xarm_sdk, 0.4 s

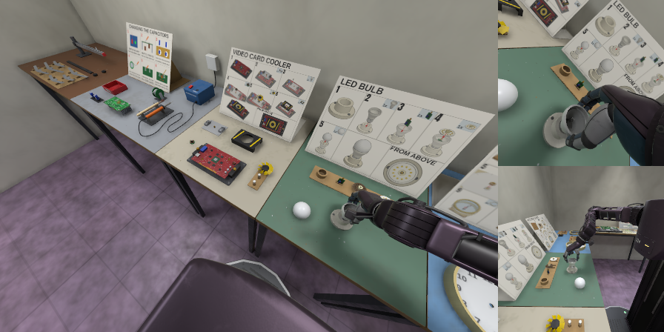R 433 -120 76, -1 1 -100, 98 18 -1, 47, tips 10 9 105, 19 69 105, 5 68 105, -8 35 47, -18 35 43. Base. Camera 113 35 547, 50 32 -80, 54 -84 0
arm.set_servo_cartesian([433.1, -119.6, 76.4, -179.4, -0.5, 100.2])
arm.set_gripper_position(497)
arm.move_thumb(10.0, 8.8, 104.7)
arm.move_index(19.4, 68.8, 105.3)
arm.move_middle(4.7, 68.3, 105.2)
arm.move_ring(-8.1, 35.0, 47.4)
arm.move_little(-18.4, 35.3, 42.6)
base.move(0.0, 0.0, 0.0)

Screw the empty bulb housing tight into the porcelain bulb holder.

arm.set_servo_cartesian([432.9, -115.3, 76.7, -179.7, -0.3, 61.4])
arm.set_gripper_position(338)
arm.move_thumb(17.8, 27.9, 101.6)
arm.move_index(18.9, 61.0, 104.8)
arm.move_middle(5.4, 59.5, 103.2)
arm.move_ring(-8.6, 35.5, 46.9)
arm.move_little(-18.1, 34.9, 42.9)
base.move(-0.1, -0.1, 0.0)
